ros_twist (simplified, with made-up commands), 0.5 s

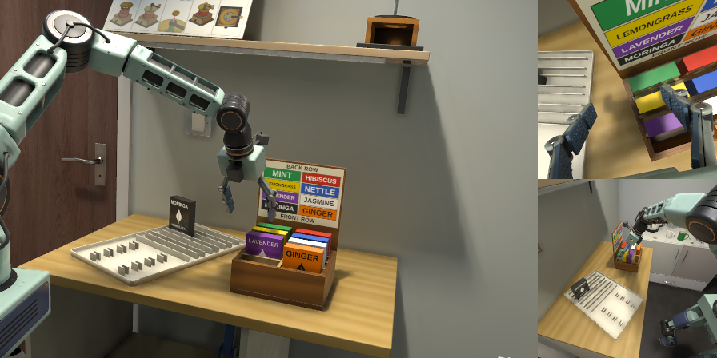R 500 -418 174, 43 -17 -89, -35 -94 1, 102. Base. Camera -654 -468 503, 98 1 -21, 3 -100 8

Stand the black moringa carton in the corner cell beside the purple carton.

twist: {linear: {x: 0.164, y: 0.163, z: 0.001}, angular: {x: 0.01, y: 0.01, z: -0.34}}
gripper: {position: 0.102}
cmd_vel: {linear: {x: 0.000, y: 0.000}, angular: {z: 0.000}}
